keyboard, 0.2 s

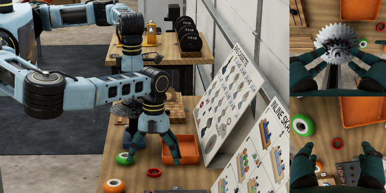R 16 624 1199, 0 100 0, 98 0 -18, 112, tips 18 -66 131, 19 65 131, -19 65 131, -19 -66 131. L -45 518 1407, 0 100 0, -1 0 -100, 51, tips 18 33 117, 19 -34 117, -19 -33 117, -19 33 117. Base. Camera 682, -1 35 94, 100 2 0

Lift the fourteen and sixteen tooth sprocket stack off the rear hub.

L> f10 x1
